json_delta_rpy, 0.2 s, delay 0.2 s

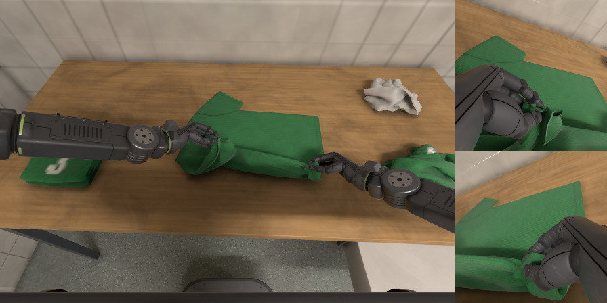R 444 -238 862, 8 89 -46, 96 -20 -21, 0, tips 9 40 101, 15 50 105, 3 51 106, -11 45 102, -23 46 92. L 497 35 914, -9 -88 -46, -98 -1 21, 0, tips 13 -39 102, 21 -51 106, 3 -52 106, -11 -44 103, -24 -46 92. Base. Head 0 55. Camera 125 -1 1395, 57 0 -82, 0 -100 0

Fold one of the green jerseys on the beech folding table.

{"right": {"position": {"x": 5.0, "y": -0.4, "z": -1.6}, "rotation": {"roll": 0.3, "pitch": 3.8, "yaw": -1.8}, "grip": 0.01}, "left": {"position": {"x": 10.3, "y": -1.4, "z": -6.8}, "rotation": {"roll": -0.1, "pitch": 3.9, "yaw": 2.1}}}
